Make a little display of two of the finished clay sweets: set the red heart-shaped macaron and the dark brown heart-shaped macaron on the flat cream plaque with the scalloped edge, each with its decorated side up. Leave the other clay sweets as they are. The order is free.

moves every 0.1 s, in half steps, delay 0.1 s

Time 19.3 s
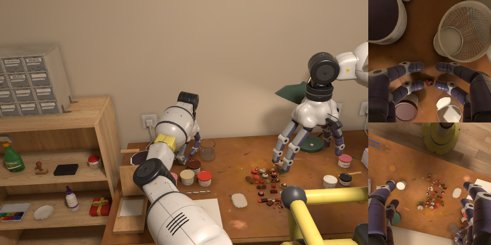C530 R602675480500600500406500466202t529383735i529616735m471616735r471384735e714582444 L483739574488599507553500585029t530528710i529473710m471472710r471528710e461676456

L500502500
hold
hold
L502500501500502500500t500495500i500504500m500505500r500495500
L502500501500504500500
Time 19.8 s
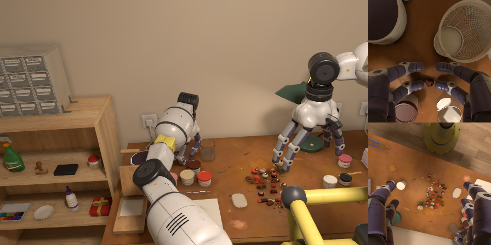C530 R602675480500600500406500466202t529383735i529616735m471616735r471384735e714582444 L483740574488599507553500585027t530526710i529473710m471473710r471527710e460676456

Lt500496500i500504500m500505500r500495500
Lt500497500i500504500m500505500r500495500
Li500504500m500504500r500496500
Lt500497500i500504500m500500501r500501500
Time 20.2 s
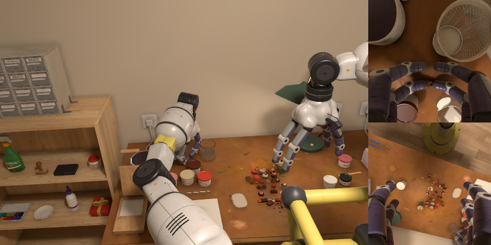C530 R602675480500600500406500466202t529383735i529616735m471616735r471384735e714582444 L483740574488599508554500584017t530521710i529479710m471478711r471522711e460676456

Lt500501500i500501500m500502499r500498499
Lt500500498i500502498m500505497r500495497
Li500502498m500506497
Lt500499499
hold
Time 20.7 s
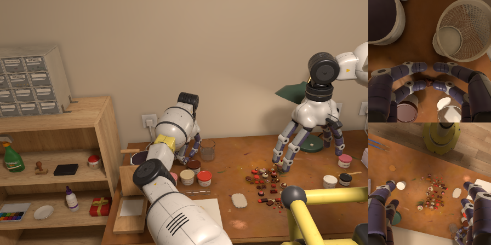C530 R602675480500600500406500466202t529383735i529616735m471616735r471384735e714582444 L483740574489599508554500584013t530520709i529482708m471478711r471522710e460676456

Lr500494498
L500494500
L500490500
L500484500
L500480500
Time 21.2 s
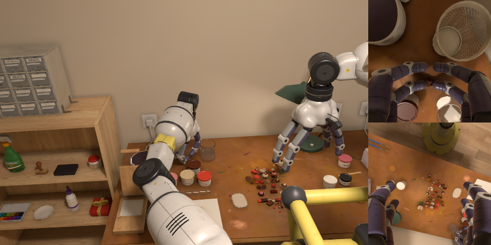C530 R602675480500600500406500466202t529383735i529616735m471616735r471384735e714582444 L483738574488599508554500584012t530520709i529482708m471478711r471522711e460675456

hold
L500496500
hold
hold
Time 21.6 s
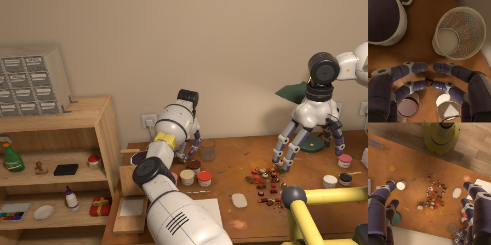C530 R602675480500600500406500466202t529383735i529616735m471616735r471384735e714582444 L483736574489599508554500584012t530520709i529482708m471478711r471522711e460674456

hold
L500488500
L500474500
L500456500e503484502
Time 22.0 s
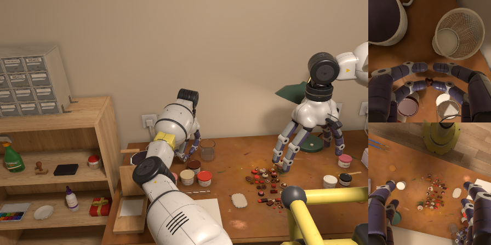C530 R602675480500600500406500466202t529383735i529616735m471616735r471384735e714582444 L483733574488599508554500584012t530520709i529482708m471478711r471522711e460673456

L501442498e506480505
L506430492500502500500
L516422479499506502500
L529436459499510502500e473472490
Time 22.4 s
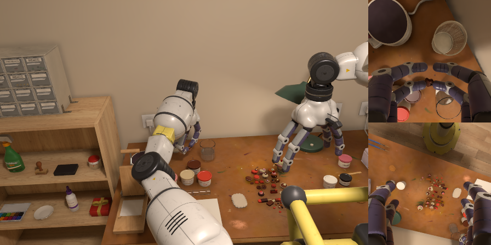C530 R602675480500600500406500466202t529383735i529616735m471616735r471384735e714582444 L484719572489599509556499583012t530520709i529482708m471478711r471522711e459668457

L543460443497514500500e454466478
L550488430496516499500e444464471
L554502425495518496500e446472469
L556510422494518495500e451480468
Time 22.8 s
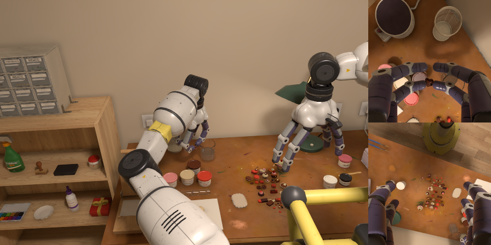C530 R602675480500600500406500466202t529383735i529616735m471616735r471384735e714582444 L495714558487599511565500576012t530520709i529482708m471478711r471522711e447662450

L555510424494520495500e462480477
L555512424494520495500
L555514424494520495500
L554516428492522494500
